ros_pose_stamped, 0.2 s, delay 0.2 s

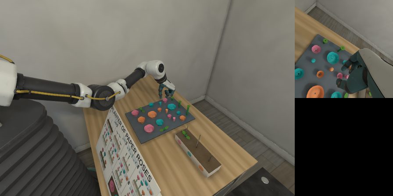R 573 -474 159, -13 16 -98, 65 -73 -21, 12, tips 15 28 125, 15 65 126, 6 44 74, -10 41 66, -21 39 59. Base. Camera -77 -642 697, 71 31 -63, 36 -93 -5
pose: {position: {x: 0.5727, y: -0.4743, z: 0.1591}, orientation: {x: -0.929, y: -0.355, z: 0.033, w: 0.099}}
gripper: {position: 0.0117}
thumb: {thumb_x: 0.0154, thumb_y: 0.0277, thumb_z: 0.1245}
index: {index_x: 0.0154, index_y: 0.0653, index_z: 0.1259}
middle: {middle_x: 0.0063, middle_y: 0.0435, middle_z: 0.0741}
ring: {ring_x: -0.0095, ring_y: 0.0407, ring_z: 0.0657}
little: {little_x: -0.0212, little_y: 0.0390, little_z: 0.0593}
base: {forward: 0.0000, left: 0.0000, turn_left: 0.000}

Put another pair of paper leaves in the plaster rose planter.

pose: {position: {x: 0.5845, y: -0.3807, z: 0.1303}, orientation: {x: -0.956, y: -0.281, z: 0.069, w: 0.056}}
gripper: {position: 0.0118}
thumb: {thumb_x: 0.0155, thumb_y: 0.0273, thumb_z: 0.1246}
index: {index_x: 0.0152, index_y: 0.0648, index_z: 0.1260}
middle: {middle_x: 0.0062, middle_y: 0.0435, middle_z: 0.0736}
ring: {ring_x: -0.0096, ring_y: 0.0407, ring_z: 0.0653}
little: {little_x: -0.0209, little_y: 0.0391, little_z: 0.0598}
base: {forward: -0.0001, left: 0.0000, turn_left: 0.000}
